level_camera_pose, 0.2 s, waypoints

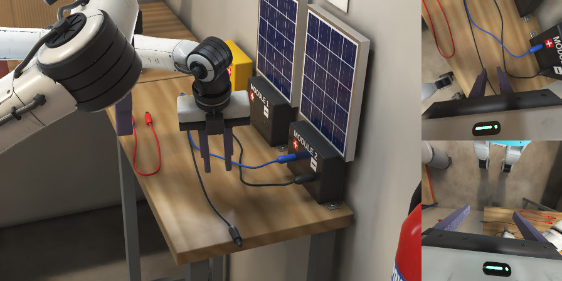R -145 482 917, 0 100 0, -27 0 96, 128. L 17 697 1087, 6 97 24, 100 -8 5, 30. Camera 767, 0 51 86, 100 -1 0
R464620479500600500473500596128 L504674522506597524600492505030

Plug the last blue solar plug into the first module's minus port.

L498683519491597524594500534030
